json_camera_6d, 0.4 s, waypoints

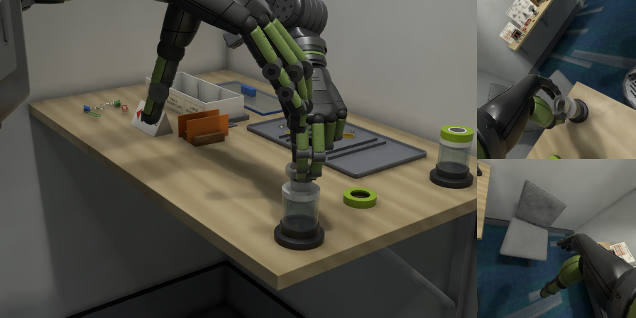R -13 -40 551, 0 93 37, 100 1 -1, 96, tips 15 -12 123, 21 106 124, 4 106 125, -13 107 122, -28 104 102. L 92 7 965, 0 93 37, -16 -37 92, 39, tips 15 -20 124, 24 -75 125, 6 -74 125, -10 -43 56, -22 -42 51. Base. Camera 481, 0 -93 -37
{"right": {"position": [-0.013, -0.040, 0.551], "rotation": [0.013, -0.368, 0.930, 1.000, 0.007, -0.011], "gripper": 0.096, "thumb": [0.015, -0.012, 0.123], "index": [0.021, 0.106, 0.124], "middle": [0.004, 0.106, 0.125], "ring": [-0.013, 0.107, 0.122], "little": [-0.028, 0.104, 0.102]}, "left": {"position": [0.092, 0.007, 0.965], "rotation": [-0.987, 0.058, -0.149, -0.160, -0.365, 0.917], "gripper": 0.039, "thumb": [0.015, -0.020, 0.124], "index": [0.024, -0.075, 0.125], "middle": [0.006, -0.074, 0.125], "ring": [-0.010, -0.043, 0.056], "little": [-0.022, -0.042, 0.051]}, "base": [0.000, 0.000, 0.000]}

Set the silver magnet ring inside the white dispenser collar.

{"right": {"position": [-0.013, -0.040, 0.551], "rotation": [0.013, -0.367, 0.930, 1.000, 0.006, -0.011], "gripper": 0.096, "thumb": [0.015, -0.012, 0.123], "index": [0.021, 0.106, 0.124], "middle": [0.004, 0.106, 0.125], "ring": [-0.013, 0.107, 0.122], "little": [-0.028, 0.104, 0.102]}, "left": {"position": [0.094, 0.011, 0.966], "rotation": [-0.986, 0.066, -0.154, -0.167, -0.360, 0.918], "gripper": 0.024, "thumb": [0.016, -0.032, 0.122], "index": [0.023, -0.069, 0.124], "middle": [0.006, -0.069, 0.124], "ring": [-0.010, -0.043, 0.056], "little": [-0.022, -0.042, 0.051]}, "base": [0.000, 0.000, 0.000]}
